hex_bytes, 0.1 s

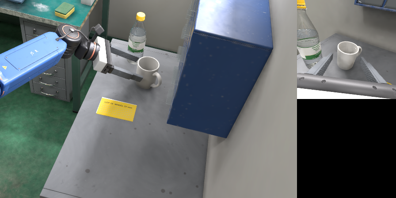R 75 829 924, 90 42 14, 15 -1 -99, 96. Camera 902, 10 73 68, 99 -14 0

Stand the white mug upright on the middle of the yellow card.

8037FF8A08008008003F7
